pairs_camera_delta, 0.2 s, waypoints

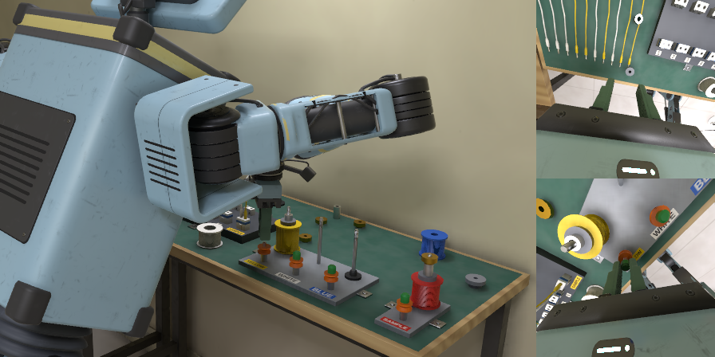R -8 111 1397, -4 95 30, 13 31 -94, 15. L -335 -75 1663, -4 95 30, 73 23 -64, 39. Base. Camera 605, 3 -95 -30

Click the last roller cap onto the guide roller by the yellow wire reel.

R: position x=+0 y=+7 z=+3 rotation rx=+0.1 ry=+0.0 rz=+0.0 grip=-15 | L: position x=+0 y=+0 z=+0 rotation rx=+0.1 ry=+0.0 rz=-0.1 | base forward=+0 left=+0 turn_left=+0.0
